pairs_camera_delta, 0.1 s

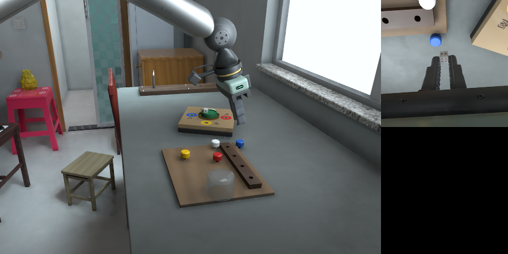R 128 -23 827, 27 85 45, -26 -38 89, 12. Base. Camera 383, 1 -92 -39

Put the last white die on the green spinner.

position x=-18 y=-19 z=+38 rotation rx=-0.1 ry=+8.3 rz=+3.5 grip=-3
